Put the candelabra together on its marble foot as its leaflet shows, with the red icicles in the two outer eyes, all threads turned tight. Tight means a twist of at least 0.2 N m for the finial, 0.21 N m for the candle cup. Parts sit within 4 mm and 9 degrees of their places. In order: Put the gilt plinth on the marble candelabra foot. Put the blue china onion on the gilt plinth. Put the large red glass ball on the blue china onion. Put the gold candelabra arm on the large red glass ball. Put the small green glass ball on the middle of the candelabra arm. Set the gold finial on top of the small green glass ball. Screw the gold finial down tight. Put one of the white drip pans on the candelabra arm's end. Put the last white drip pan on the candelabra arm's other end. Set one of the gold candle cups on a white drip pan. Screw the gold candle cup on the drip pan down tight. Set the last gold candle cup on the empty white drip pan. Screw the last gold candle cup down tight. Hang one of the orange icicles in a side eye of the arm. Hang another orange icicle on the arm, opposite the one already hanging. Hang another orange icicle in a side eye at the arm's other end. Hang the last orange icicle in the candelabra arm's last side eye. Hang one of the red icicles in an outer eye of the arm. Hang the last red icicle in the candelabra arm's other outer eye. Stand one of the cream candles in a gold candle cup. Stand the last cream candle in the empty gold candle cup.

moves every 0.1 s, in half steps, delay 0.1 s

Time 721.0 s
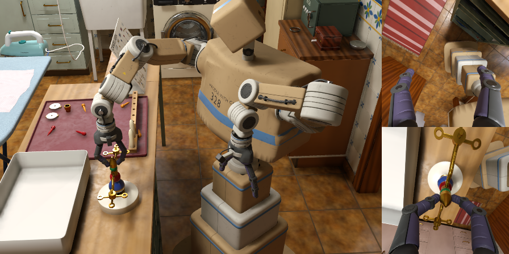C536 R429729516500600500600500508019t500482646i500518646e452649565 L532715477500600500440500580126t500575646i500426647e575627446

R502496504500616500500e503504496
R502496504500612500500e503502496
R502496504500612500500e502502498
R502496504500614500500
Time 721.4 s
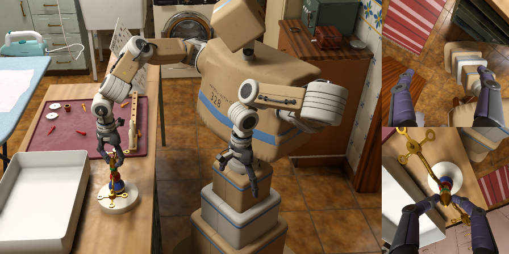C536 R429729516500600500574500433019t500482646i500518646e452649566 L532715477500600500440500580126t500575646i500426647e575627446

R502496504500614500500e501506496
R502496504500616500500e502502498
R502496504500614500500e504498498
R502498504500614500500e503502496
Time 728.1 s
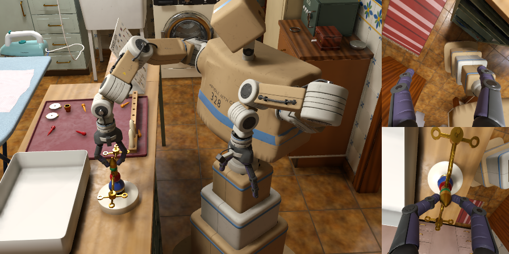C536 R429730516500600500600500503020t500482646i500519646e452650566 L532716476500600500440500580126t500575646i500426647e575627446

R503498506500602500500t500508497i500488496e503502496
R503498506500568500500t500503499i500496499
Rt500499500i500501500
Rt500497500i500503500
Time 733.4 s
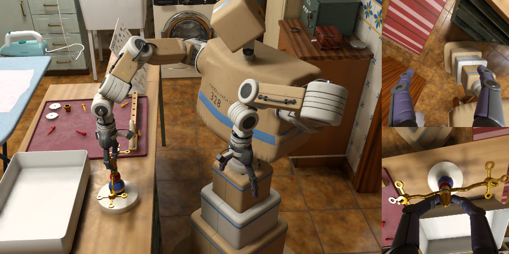C536 R429730516500600500483500401017t500483645i500517646e452650566 L532716477500600500440500580126t500575646i500426647e575627446

R502498504500500500500
hold
hold
hold
Rt500523489i500468483
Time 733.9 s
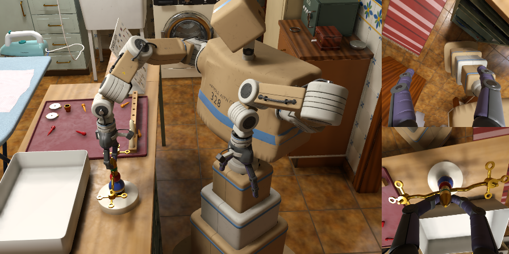C536 R429730517500600500484500401017t500483645i500517646e452650566 L532716477500600500440500580126t500575646i500426647e575627446

R502494504t500510497i500485495
Rt500499500i500501500
R502494504t500497500i500502500
R502494504500502500500t500496500i500504500
Rt500493500i500507500
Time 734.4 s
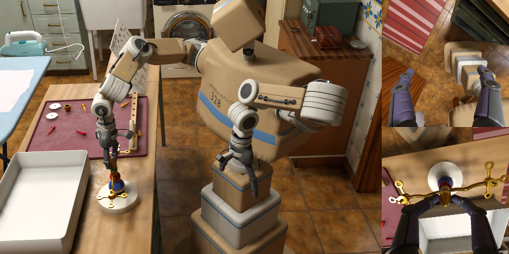C536 R429729516500600500484500401023t500480646i500519646e452650566 L532716477500600500440500580126t500575646i500426647e575627446

Rt500493500i500508500
Rt500495500i500505500
Rt500499500i500502500
hold
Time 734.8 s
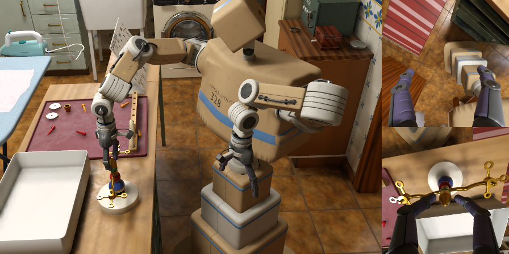C536 R429729516500600500483500401036t500473646i500526646e452649566 L532716477500600500440500580126t500575646i500426647e575627446

hold
R502488504
R502474504e512484496
R502460504e516474498
R503452506t500496500i500503500
R501458506t500487500i500513500
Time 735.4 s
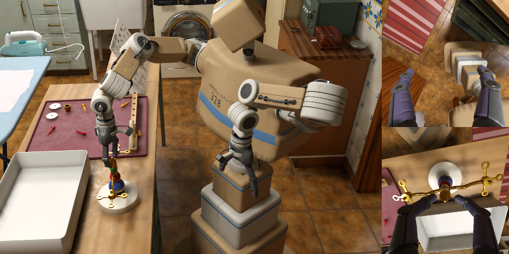C536 R429725516500600500483500401036t500474646i500526646e454646566 L532716477500600500440500580126t500575646i500426647e575627446

R501470504
R502482504
hold
hold
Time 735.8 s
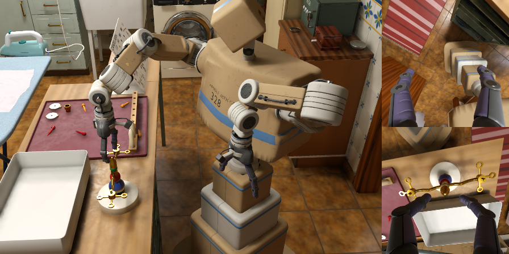C536 R428718516500600500483500401059t500462646i500537646e456643565 L532716477500600500440500580126t500575646i500426647e575627446

hold
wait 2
R501500506
hold
R503500506
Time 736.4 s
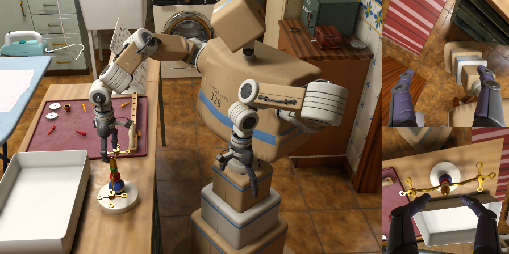C536 R428718516500600500483500401061t500461646i500539646e456643565 L532716477500600500440500580126t500575646i500426647e575627446

hold
hold
hold
B499499502
B493493509
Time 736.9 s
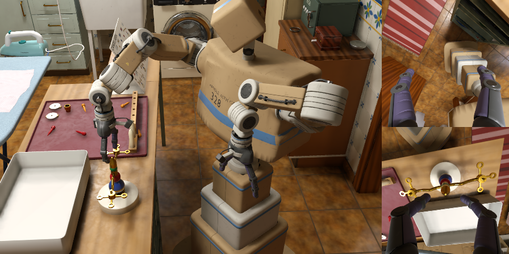C536 R429719516500600500483500401061t500461646i500539646e456643566 L533716477500600500439500580126t500575646i500426647e575627446

B484483521
B476474533
B469466543
B463459552
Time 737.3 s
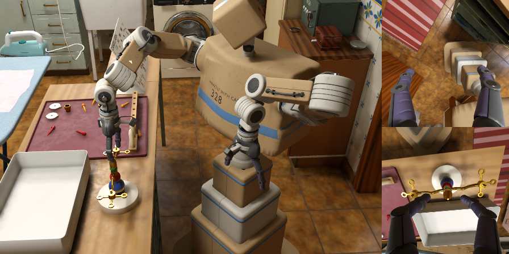C536 R434718519500600500492500400061t500461646i500539646e457642572 L541716489500600500433500574126t500575646i500426647e586627463

B461456555
B459454557
B461457554
B465461550
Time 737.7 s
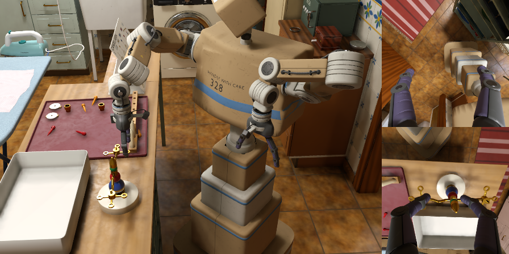C536 R444718527500600500508500400061t500461646i500539646e458643581 L554716514500600500422500562126t500575646i500426647e602627494

B472469540
B479477529
R500500498 B487487516
hold
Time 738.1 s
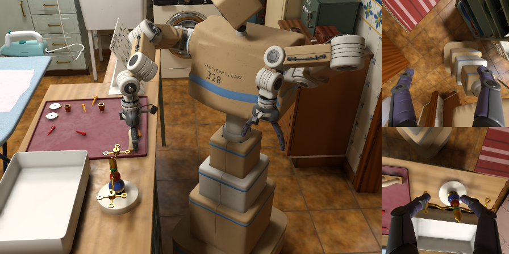C536 R448719531500600500517500401061t500461646i500539646e458643585 L559715527500600500417500555126t500575646i500426647e609627510

hold
hold
hold
hold
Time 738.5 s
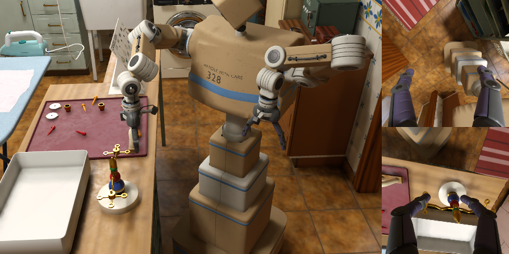C536 R448719530500600500517500401061t500461646i500539646e458643586 L560716527500600500416500555126t500575646i500426647e610627513

hold
hold
hold
R489502524
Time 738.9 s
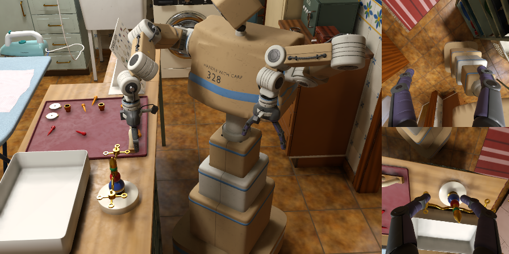C536 R448719531500600500517500401061t500461646i500539646e458643586 L560716527500600500417500555126t500575646i500426647e610627513

R474506546500498500500
R456514570500496500500e424480559
R444520588500494500500
R435524601500494500500
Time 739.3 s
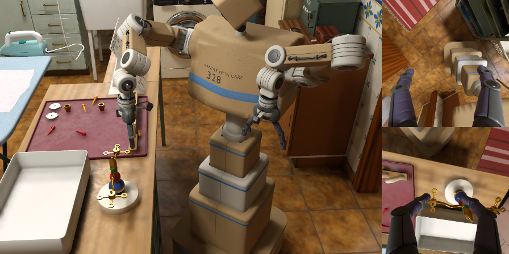C536 R440722543500600500519500402061t500461646i500539646e443639597 L560716527500600500417500555126t500575646i500426647e610627513

R431528604500494502500
R425534601
R425536594501496504500
R423540592501496506500
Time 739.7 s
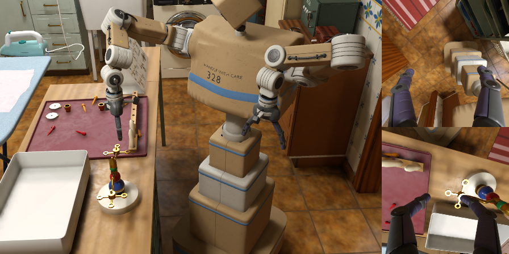C536 R425729563498600499523499403061t500461646i500539646e427642616 L559715528500600500417500555126t500575646i500426647e610627513

R422542588498496508500
R417548582498498510500
R414554578497498512500
R412558569497498516500e469554557
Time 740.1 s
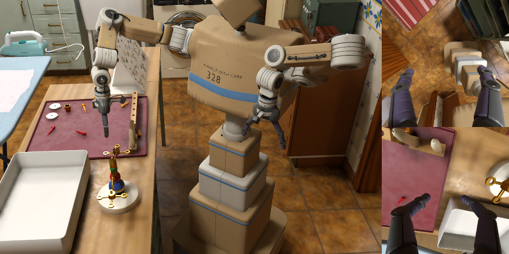C536 R409738578493600497525499403061t500461646i500539646e420646628 L559715528500600500417500555126t500575646i500426647e610627513

R411560561496500518500e472566553
R410560558496502518500e479564551
R408558558496504520500e484568546
R407554564496506520500e489560551
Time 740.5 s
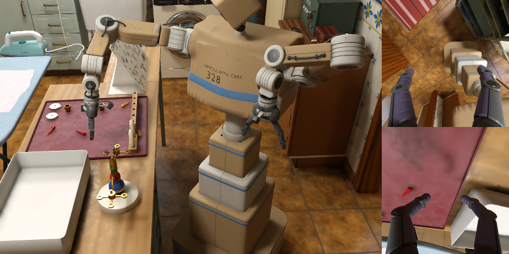C536 R390751591483598495525499403061t500461646i500539646e414658641 L559716528500600500417500555126t500575646i500426647e610627513

R407546570496506520500e495548554
R410534577496508520500e498538555
R413524582496510520500
R414514588496512518500
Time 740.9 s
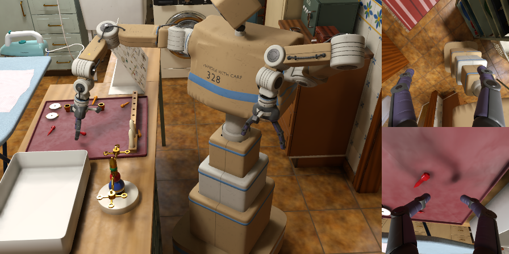C536 R370761606470595494520500402061t500461646i500539646e413669652 L559715528500600500417500555126t500575646i500426647e610627513

R419502593497514516500
R423492600499516516500
R430484599499516514500
R431478604499516514500
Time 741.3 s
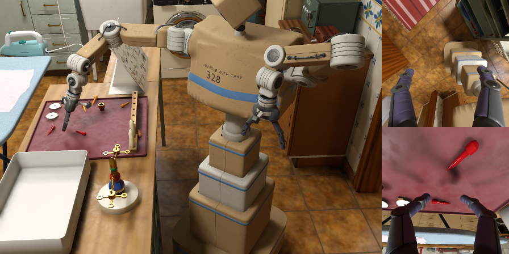C536 R351761629459591497508500400061t500461646i500539646e415673666 L559715528500600500417500555126t500575646i500426647e610627513

R434478600499516512500
R439482593499516512500
R446488582500516510500
R458496561500512508500
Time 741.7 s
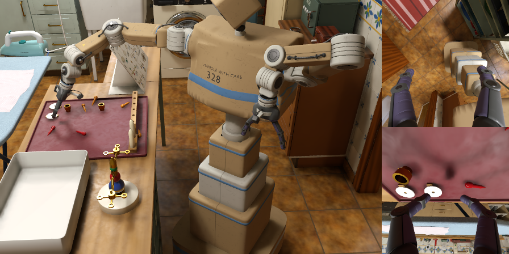C536 R338758648453588501497500400061t500461646i500539646e416674670 L559715528500600500417500555126t500575646i500426647e610627513

R473502539501506506500
R488502518501502504500
hold
hold
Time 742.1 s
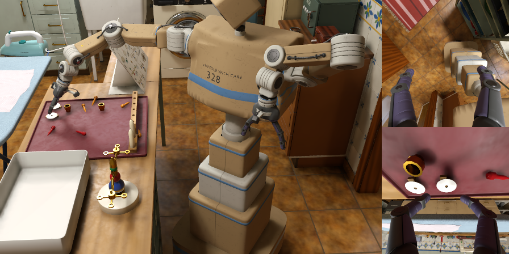C536 R333759654450587503494500400061t500461646i500539646e416675669 L559715528500600500417500555126t500575646i500426647e610627513

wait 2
R504494499
R505494497
R505494495
hold
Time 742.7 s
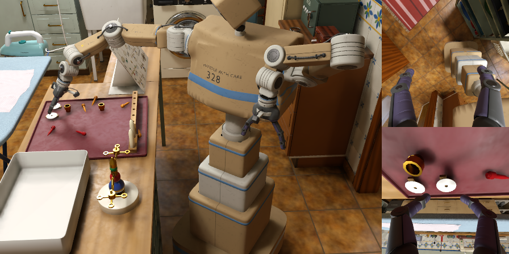C536 R333759654450587503494500400061t500461646i500539646e416675669 L559715528500600500417500555126t500575646i500426647e610627513

R504494499
hold
hold
R500514502
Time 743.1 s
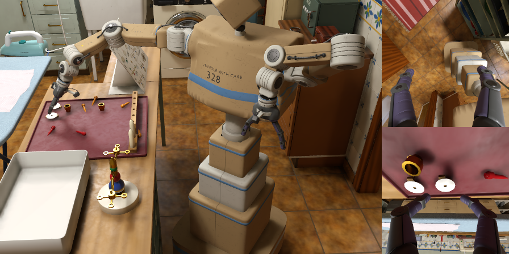C536 R334759653450587503494500400061t500461646i500539646e416675669 L559715528500600500417500555126t500575646i500426647e610627513

R493532503
R491540502
R491538502
R495530503
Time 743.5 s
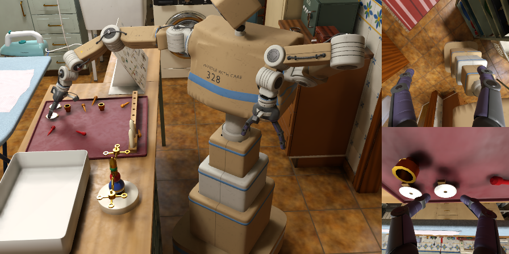C536 R331767653450587503494500400061t500461646i500539646e415680663 L559715528500600500417500555126t500575646i500426647e610627513

R498518502
R502506500
hold
R503496503
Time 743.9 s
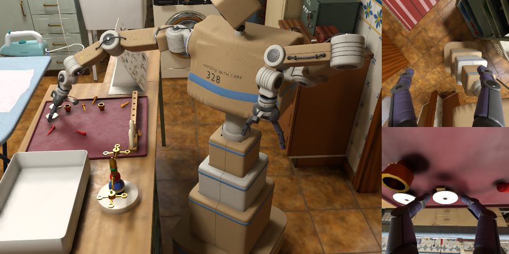C536 R331770653450587503494500400061t500461646i500539646e414682660 L559715528500600500417500555126t500575646i500426647e610627513

Rt500505500i500495500
hold
Rt500505500
Rt500505500i500495500
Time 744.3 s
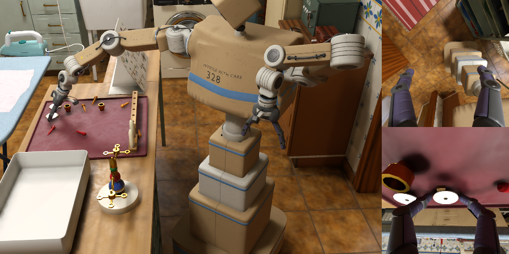C536 R331770654450587503494500400054t500465646i500536646e414682660 L559715528500600500417500555126t500575646i500426647e610627513

Rt500505500i500495500
Rt500505500i500495500
Rt500502500i500500501
Rt500504499i500495499
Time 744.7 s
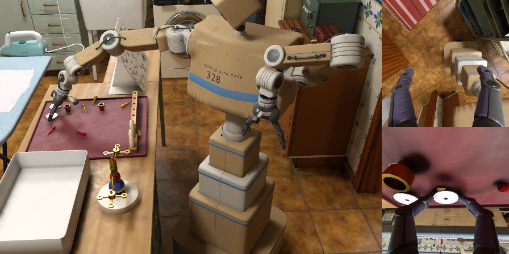C536 R331770654450587503494500400047t500469646i500533647e414682660 L559715528500600500417500555126t500575646i500426647e610627513

Rt500507498i500489498
Rt500510497i500484496
hold
Rt500510498i500484497
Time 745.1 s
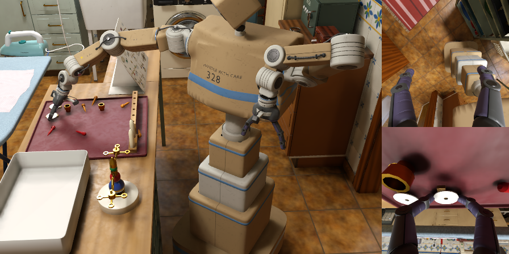C536 R331770654450587503494500400044t500470646i500532646e414682660 L559715528500600500417500555126t500575646i500426647e610627513

hold
hold
R502474500
R505452497
R519436479500488502500
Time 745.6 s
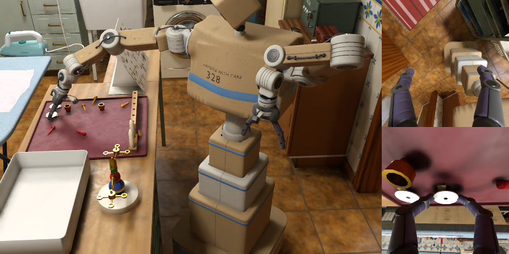C536 R330767654450587503494500400044t500470646i500531646e414681661 L559715528500600500417500555126t500575646i500426647e610627513

R535430460500472502500
R553436436500456502500
R567450418499446504500
R572462411497448503500
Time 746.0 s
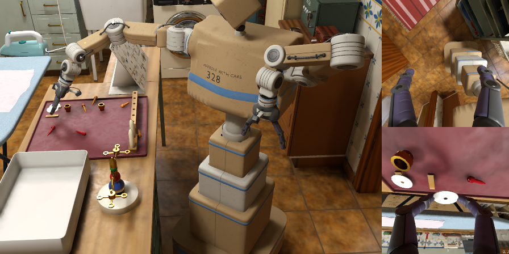C536 R338755643449586492516500401044t500470646i500531646e418674674 L559715528500600500417500555126t500575646i500426647e610627513

R577466408498450502500
R579470407498456502500
R583474409498464500500
R585478410498470500500
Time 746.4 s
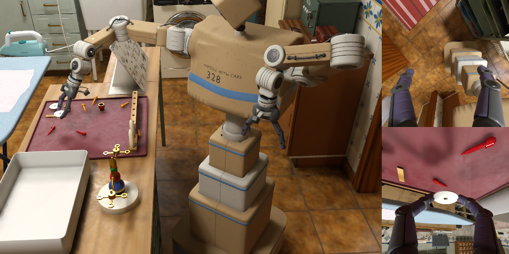C536 R356748622453584473550500413044t500470646i500531646e422674682 L559715528500600500417500555126t500575646i500426647e610627513

R584480412498472500500
R587482410500474500500
R586482412500478498500
R586480412498480498500e479482453
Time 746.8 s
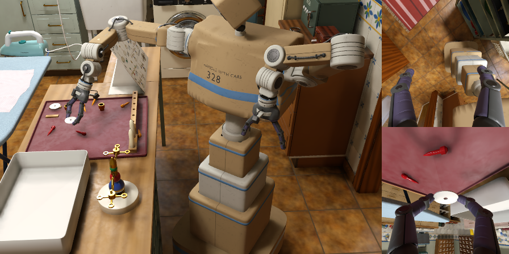C536 R371745605458584466563501423044t500470646i500531646e420673680 L559715528500600500417500555126t500575646i500426647e610627513

R586480412498482498500e477476444 Le494496499
R586476412500484498500e480474432
R586474414500484498500e478476422
R584470414500484498500e483470417
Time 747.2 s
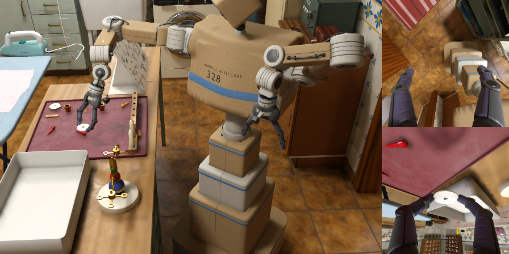C536 R388741587463584461572500431044t500470646i500531646e416669669 L559716528500600500417500555126t500575646i500426647e609627512

R584468412500486498500
R582466415502488498500
R582464415502490498500
R582462413502490498500
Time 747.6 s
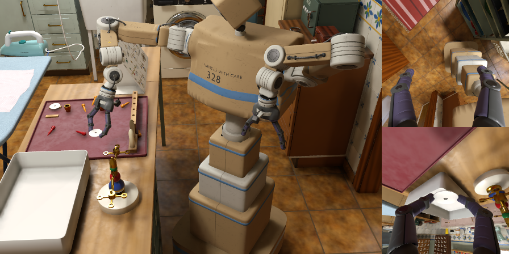C536 R408734566468585458579500439044t500470646i500531646e414660644 L559715528500600500417500555126t500575646i500426647e609627513

R579464417502492498500e523460392
R579472419503492497500
R568484431502492498500
R549500451500494498500
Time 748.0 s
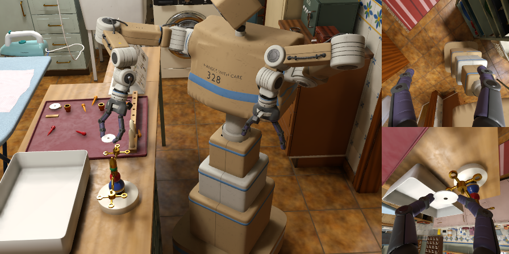C536 R423729550471586459582500443044t500470646i500531646e419654623 L559716528500600500417500555126t500575646i500426647e609627513

R526512475
R512510490
hold
hold
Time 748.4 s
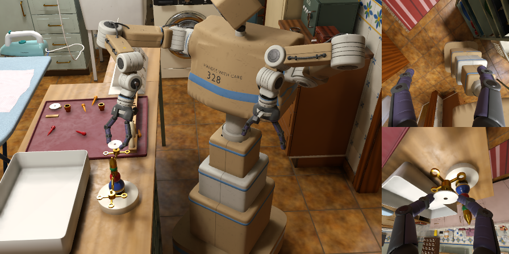C536 R427731546472587458583500444044t500470646i500531646e420655619 L559716528500600500417500555126t500575646i500426647e610627513

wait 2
R500498502
R499498504
R499498504
hold
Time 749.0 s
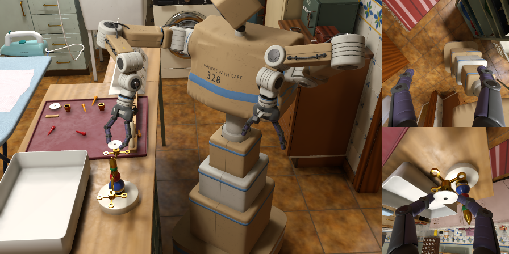C536 R426731546472587458583499444044t500470646i500531646e420655619 L559716528500600500417500555126t500575646i500426647e610627513

hold
hold
R502502500505500497500
R504504499507500495500
R504506499507500497500
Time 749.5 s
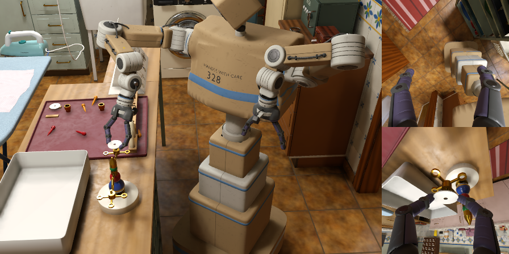C536 R426732546473587459583499444044t500470646i500531646e420655619 L559715528500600500417500555126t500575646i500426647e610627513

R502504500
R502502502
R502502502
R502502502
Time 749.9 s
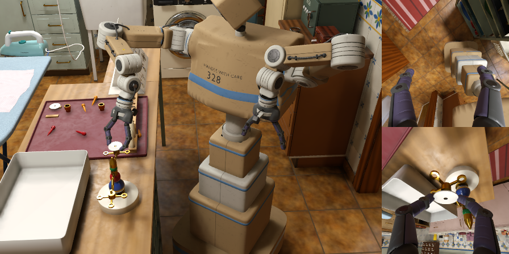C536 R426733546474589462583500444044t500470646i500531646e421656617 L559716528500600500417500555126t500575646i500426647e610627513

R502502502
R502502502
R502504502
R502506500
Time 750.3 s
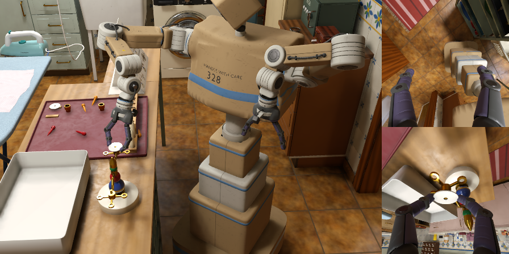C536 R426734546474589462583500444044t500470646i500531646e421656617 L559716528500600500417500555126t500575646i500426647e610627513

R502506500
R502506502
R502504502
R502502502
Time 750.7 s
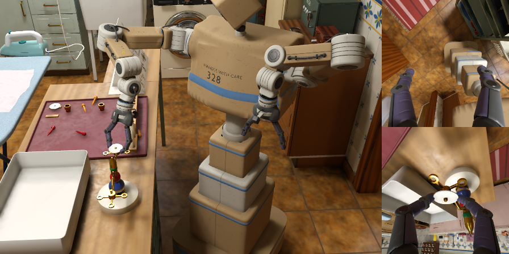C536 R426736546474589462583500444044t500470646i500531646e421657617 L559716528500600500417500555126t500575646i500426647e610627513

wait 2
Rt500508498i500488497
Rt500503499i500495499
Rt500499500i500501500
Rt500497500i500503500
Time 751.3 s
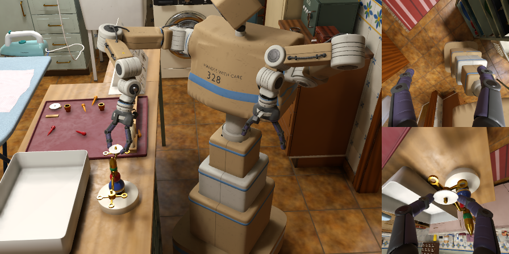C536 R427737546474589462583500444045t500469646i500531646e421658617 L559716528500600500417500555126t500575646i500426647e610627513

Rt500495500i500505500
Rt500491500i500508500
Rt500493500i500506500
Rt500496500
R502494502i500501500
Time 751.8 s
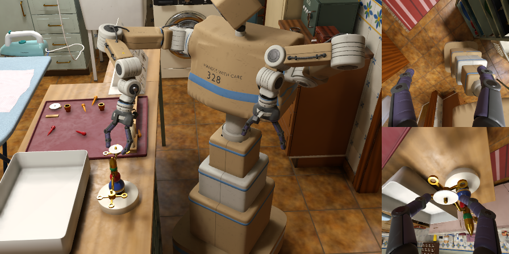C536 R426737546474589462583500444061t500461646i500538647e421658617 L559716528500600500417500555126t500575646i500426647e610627513

R505478505
R505460513
R491456533498504502500
R468464554497508503500e486472554
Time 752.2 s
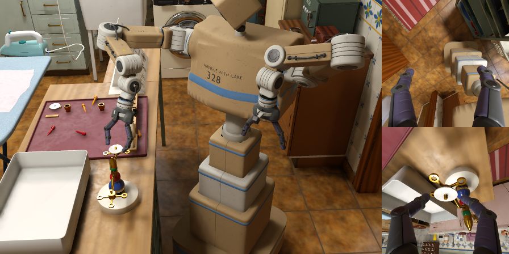C536 R427733547474589462583500444062t500460646i500539646e421656618 L559716528500600500417500555126t500575646i500426647e610627513

R445484576495512503500e479482579
R430504587493516505500e474506595
R421518593492518507500e474528603
R419524591492518507500
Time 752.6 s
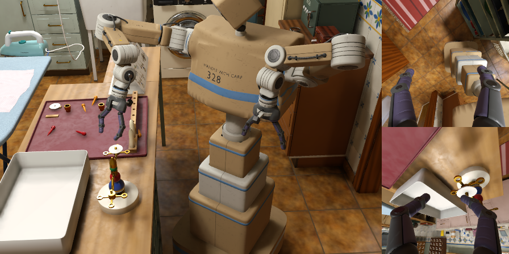C536 R414730563468586460577500437062t500460646i500539646e415655639 L559715528500600500417500555126t500575646i500426647e610627513

R419526591494520507500
R421528590494522507500
R422530586494524507500
R421534583494528509500
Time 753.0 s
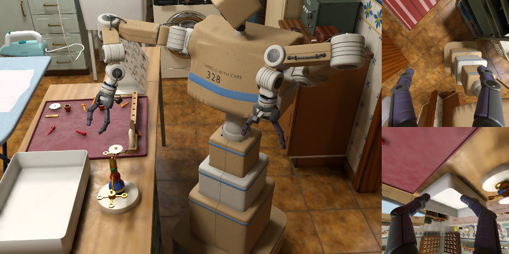C536 R397736582458582462567500426062t500460646i500539646e414665661 L559715528500600500417500555126t500575646i500426647e610627513

R420536579494532509500
R419540581496534509500
R422542579496536509500
R422544579496538509500
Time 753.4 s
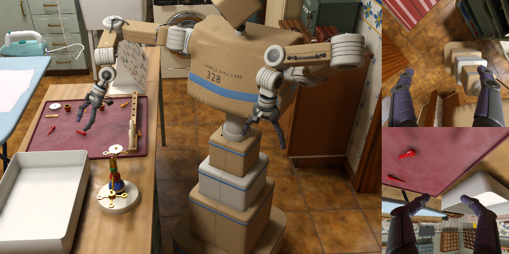C536 R381743596448579468552500414062t500460646i500539646e417670671 L559715528500600500417500555126t500575646i500426647e610627513

R425540584496538509500
R430530587498534508500
R432522596499530506500
R437516601499526504500
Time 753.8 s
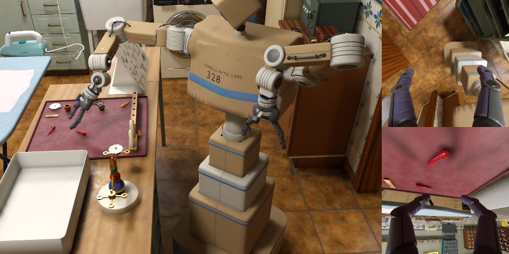C536 R363753617436575484525501403062t500460646i500539646e420674679 L559715528500600500417500555126t500575646i500426647e610627513

R443510604500522502500
R444506607500520500500
R446502607498516500500
R450500608500514498500e522508529
